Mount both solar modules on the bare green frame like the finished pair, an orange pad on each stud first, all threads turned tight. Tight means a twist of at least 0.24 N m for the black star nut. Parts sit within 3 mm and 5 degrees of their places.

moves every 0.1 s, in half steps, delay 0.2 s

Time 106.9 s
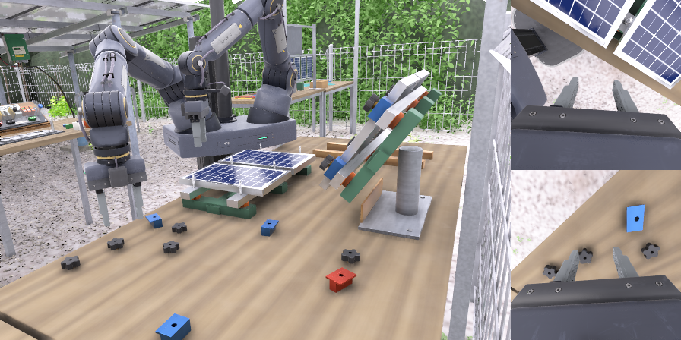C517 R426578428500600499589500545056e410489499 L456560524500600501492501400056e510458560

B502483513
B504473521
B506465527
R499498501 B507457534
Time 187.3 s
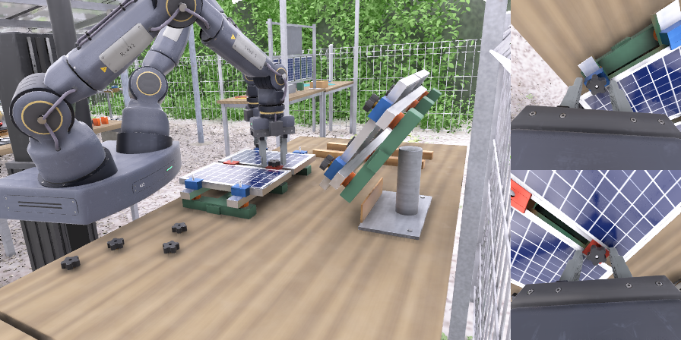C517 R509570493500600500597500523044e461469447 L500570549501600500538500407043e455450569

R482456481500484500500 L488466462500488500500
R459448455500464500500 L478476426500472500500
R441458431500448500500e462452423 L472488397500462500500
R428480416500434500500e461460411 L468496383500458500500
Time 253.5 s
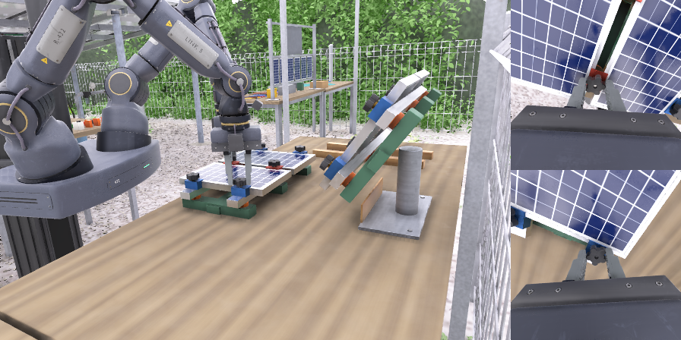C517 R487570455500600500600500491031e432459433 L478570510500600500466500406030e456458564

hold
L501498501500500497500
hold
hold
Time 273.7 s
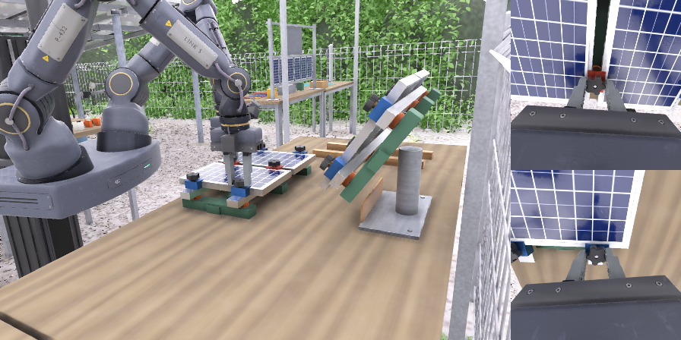C517 R487570455501600500592500461031e432458436 L479570510500600500450500413030e457460565

hold
L499498499
hold
hold
R497498500500500500512 L499498499500500500512
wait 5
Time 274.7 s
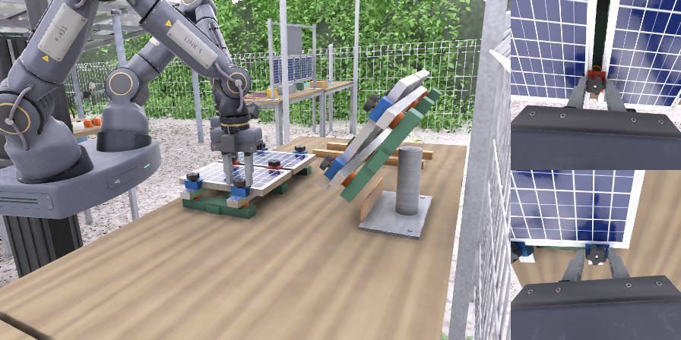C517 R487570455500600500592500461039e432458436 L479570510500600500450500413030e457460565

R499500499 L497498500500490500500
R500500497500494500500 L497498500500450500500
R503498497500488500500 L497498500500408500500
R501498499500488500500 L499498499500392500500
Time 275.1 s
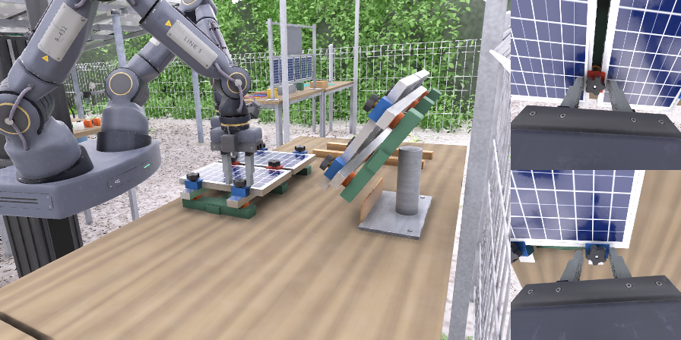C517 R487570455500600500592500461043e432458436 L479570510500600500453500412042e457459565

R497498500500486500500 L499500499500390500500
R497498500500486500500 L500500500500392500500
R499498501500486500500 L499498501500390500500
R500500500500486497500 L499498501499390499500
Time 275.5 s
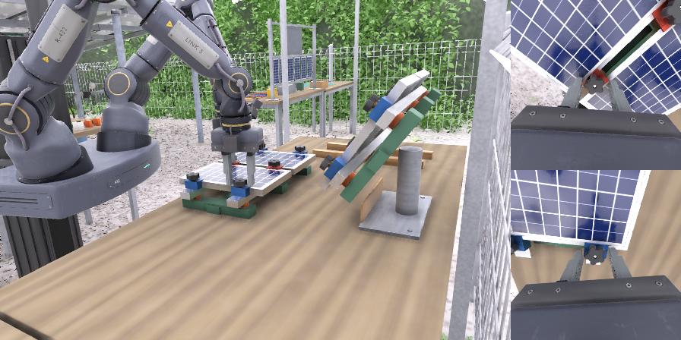C517 R487570454500600500595500470043e432458435 L479570510500600500526500403042e455456560

R499500499500486497500 L497498500500388500500
R497498500500488500500 L497498500500390500500
R497498500500488500500 L500498500500392500500
R497498500500486500500 L499498501499390501500
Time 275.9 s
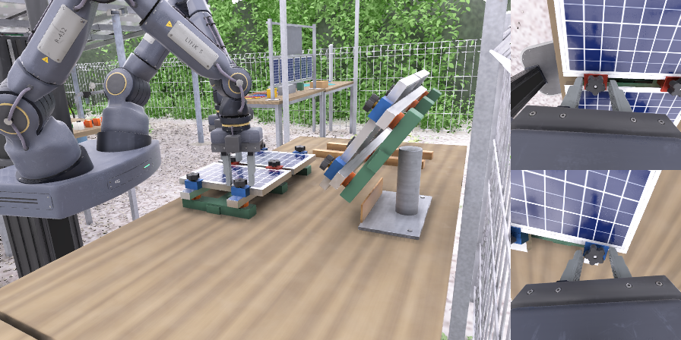C517 R487570454501600500598499479043e432458434 L479570510501600500584499446042e452452554

R497498500500486500500 L499498501499388499500
R499498501500486500500 L497500500500390500500
R500500500500486500500 L497500500500390500500
R499500499500486500500 L497498500500390500500e490492475
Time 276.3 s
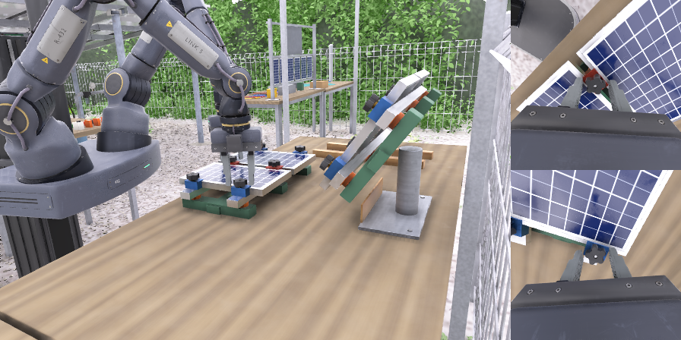C517 R487570454501600500599499489043e432459433 L479570510500600500597500526042e449449548

R497498500500486500500 L496498502499390501500
R499498501500488500500 L496500502497388500500
R497498500500488500500 L497500500500390500500
R497498500500486500500 L497498500500392500500
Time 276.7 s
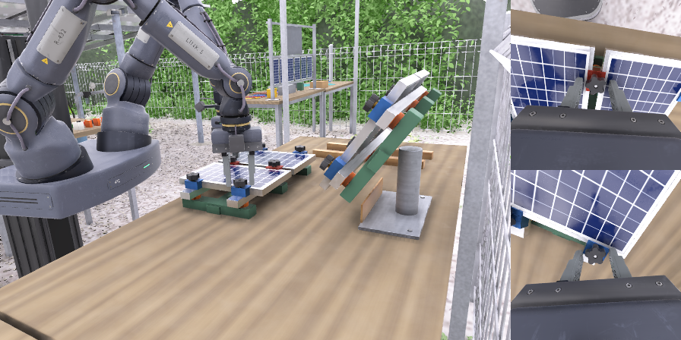C517 R487570454500600500600500501043e433459432 L479570510500600500536500593042e446447542

R499498499500486500500 L496498499500392500500
R497500500500486500500 L496498499500390500500
R499500501500486500500 L499498499500390500500
R499498501500486500500 L499500499499390499500
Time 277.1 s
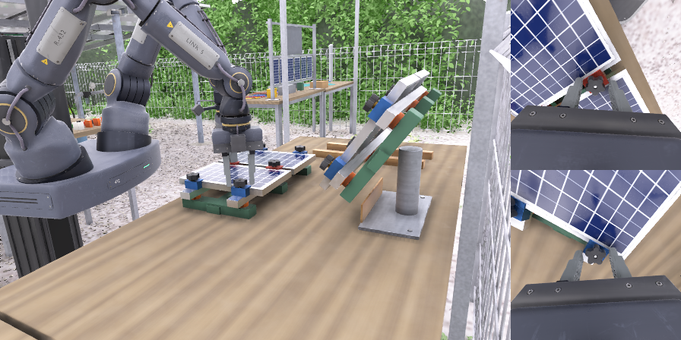C517 R487570454500600500599500511043e433459431 L478570510500600500454500589042e442446534

R497498500500488500460 L497500500499400499460
R497498500499494499460 L497498500500442500460
R500498500499498499460 L497498500500482500460
R500498500500500500465 L499498501500498500465
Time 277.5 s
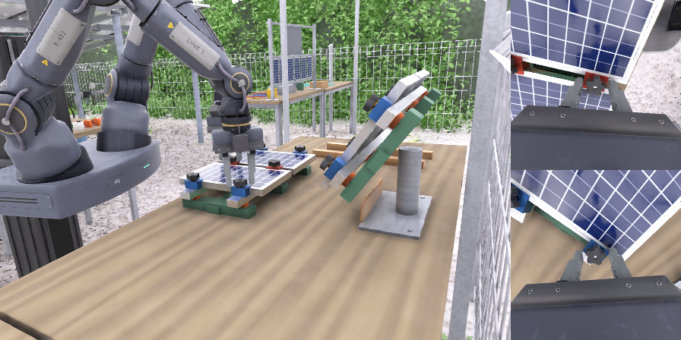C517 R487570454500600500598500522043e433460431 L478570510501600500404501528042e439445526

R497498500
hold
R497498500500502500500 L499500501500506500500
R497498500500508500500 L499500501500522500500
R497498500500520500500 L499500501500536500500
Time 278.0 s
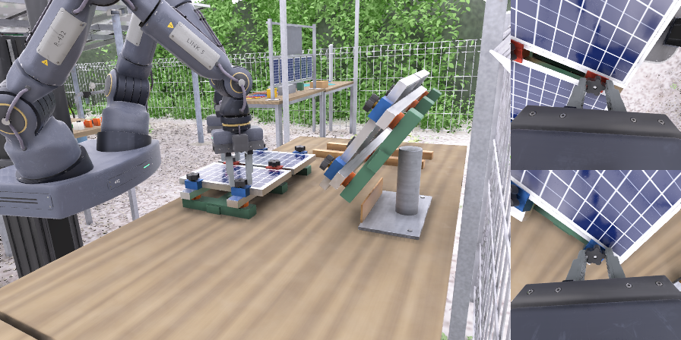C517 R487570454501600500597499522031e433460431 L478570510501600500402501520030e438445525

R497498500500542500500e500498506 L499500501500534500500
R497498500500554500500 L499500501500524500500
R497498500500544500500 L499500501500514500500
R497498500500528500500
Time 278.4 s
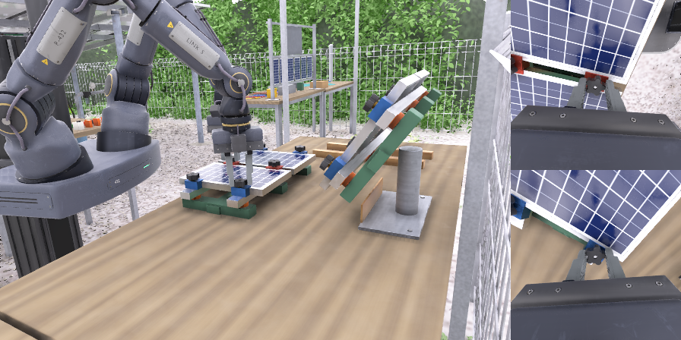C517 R487570454501600500599499512031e433459432 L478570510500600500406500535031e439445527

hold
R500498500500504500500
hold
hold
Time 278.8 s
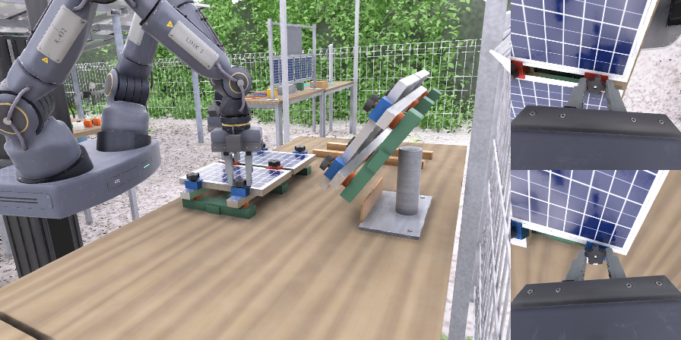C517 R487570454500600500599500485032e433459434 L478570510500600500409500542031e440445528

R499498499501510499500 L497498500501512499500
R499498499501518499500 L497498500501522499500
R500498500500520500500
R499498501500518500500
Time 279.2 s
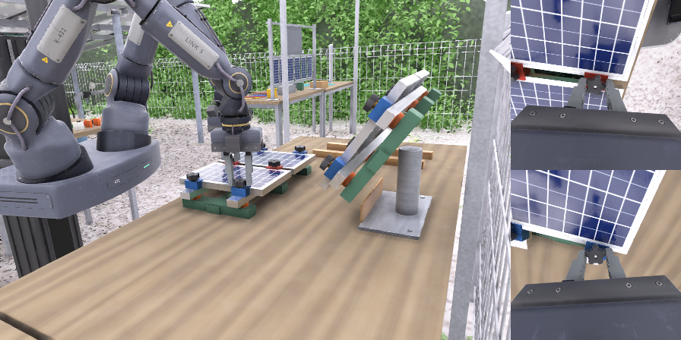C517 R487570454500600501598500481032e433459434 L478570510501600500412501547031e439445528

R499498501499512499500
R500498500
hold
R500498500501502499500
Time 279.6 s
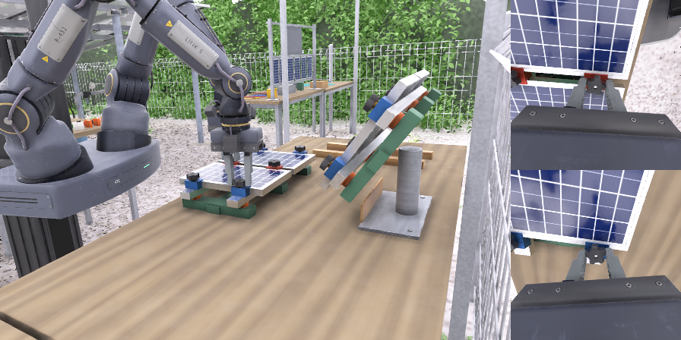C517 R487570454500600500596500471032e432458435 L478570510501600500414501550031e440445528

hold
R500498500500504500500
R500498500500512500500
R500498500499522499500
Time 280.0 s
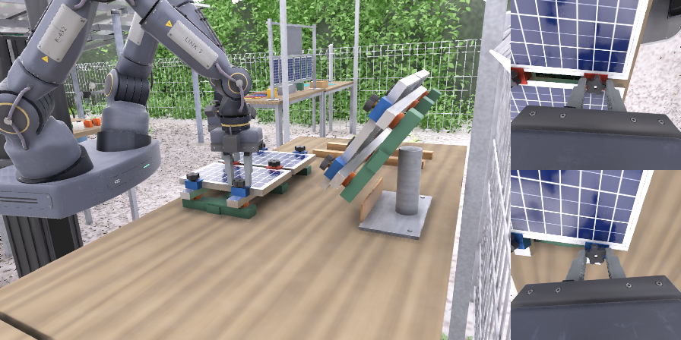C517 R487570454500600500596500471032e432458435 L478570510501600500414501550031e440445528

R501498501500524497500 L497500500499502501500
R501498501501520499500
R500498500501512499500 L497500500500502500500
hold
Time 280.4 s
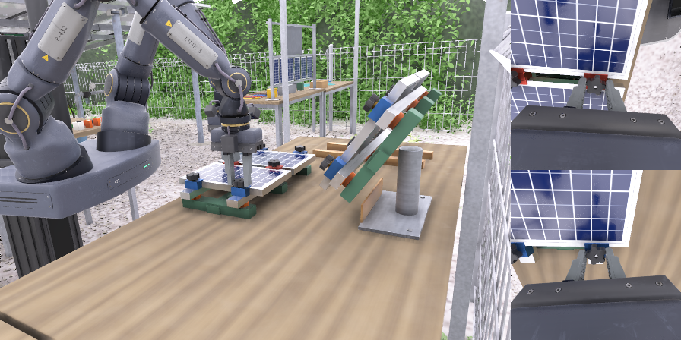C517 R487570454500600500591500458031e432458437 L478570510500600500414501551031e440445528

hold
R500498500499516499500
R500498500499530499500
R501498499500530500500
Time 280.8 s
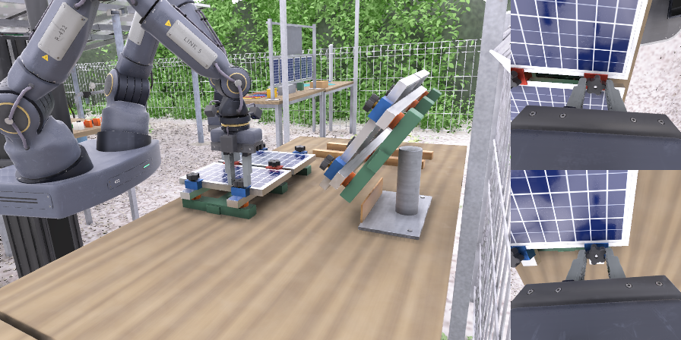C517 R487570454500600501588500453031e432458437 L478570510501600500414501551031e440445528

R501498499500522500500
R501498499499514499500
hold
hold
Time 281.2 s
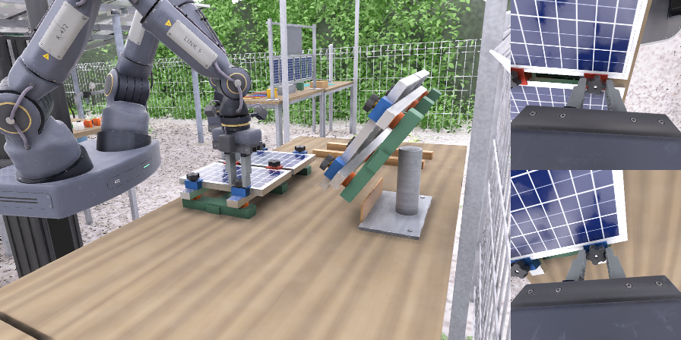C517 R487570454500600500579500438031e432457439 L478570510501600500414501551031e440445528

L497500500500532500500
L499500499500562500500
L500498500500568500500
L500498500500558500500
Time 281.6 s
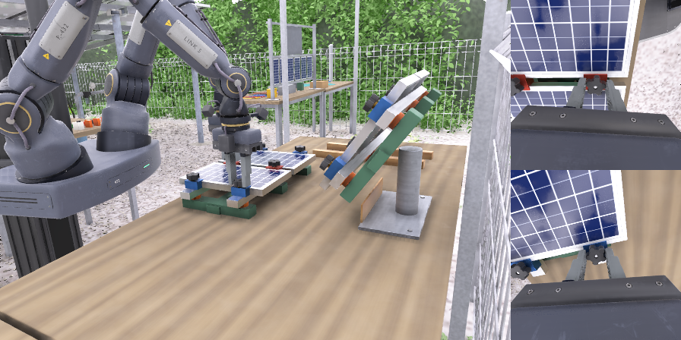C517 R487570454500600500578500437031e432457440 L479570510501600500423501563032e440445529

L499498499500542500500
L497498500501524499500
L499498501501512499500
L500498500500506500500
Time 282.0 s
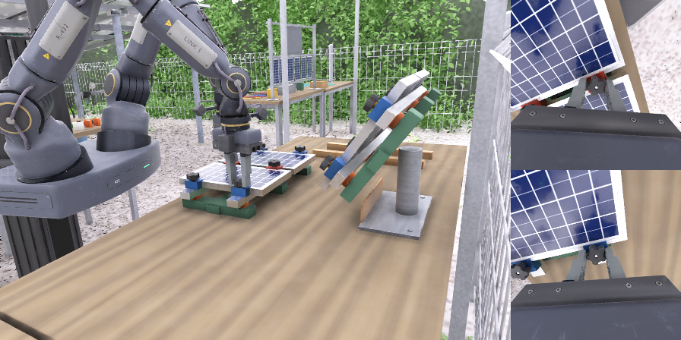C517 R487570454500600500578500437031e432457440 L478570510500600500451500587031e442446533

hold
hold
R497498500500500500500
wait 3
R497498500500500500513 L500498500500502500513
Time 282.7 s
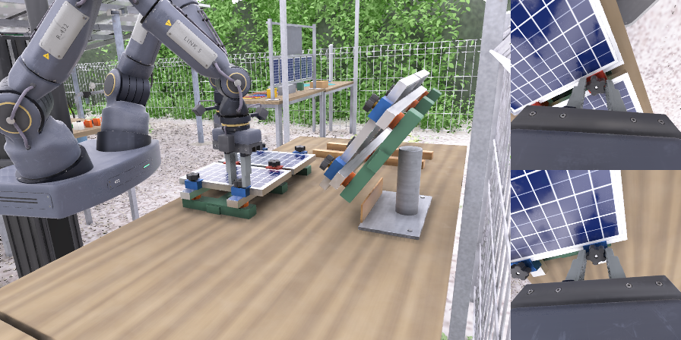C517 R487570454500600500578500437031e432457440 L479570510500600500454500589031e443446534

hold
hold
L500498500500500497500
L497500500
hold
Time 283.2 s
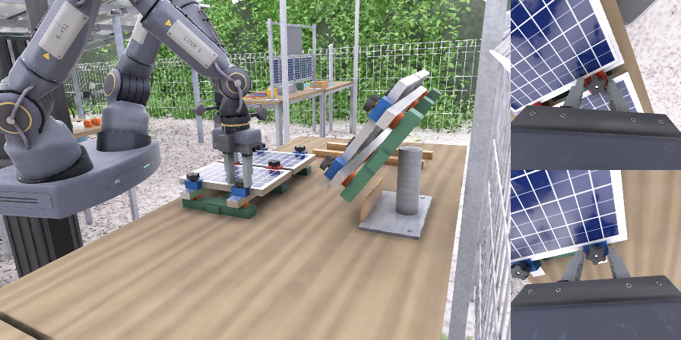C517 R487570454500600500578500437044e432457440 L479570510500600500454500589043e443446534

R500498500 L497498500
R501486499501494499500 L499486501
R500472497501484499540 L502472507500500500540
R500466494499464499540 L514456521500500500540
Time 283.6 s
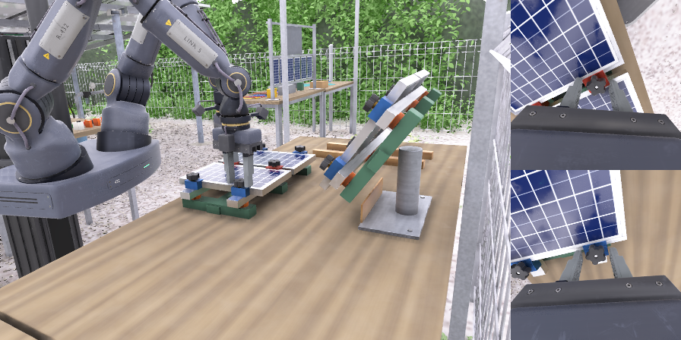C517 R487570454500600500578500438044e432457440 L479570510501600500454500589044e442446534

R501466493499442499540 L526444540500500500540
R502470491500428500540 L535436553500500500540
R502474491500422500540 L543434560500500500540
R502476491500422500536 L541440556500500500540
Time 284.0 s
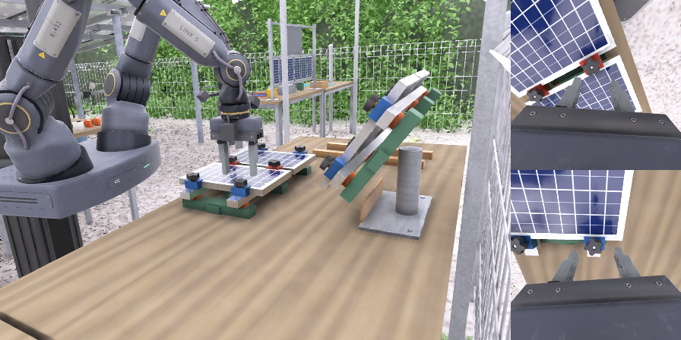C517 R488563453501600500594499467067e429455436 L483560516501600500454501589055e438442541

R501476490500422500500 L534450549500500500533
R501476490500422500500 L524462536
R502476491500420500500e495508466 L517472526
R502476491500418500500 L509484514
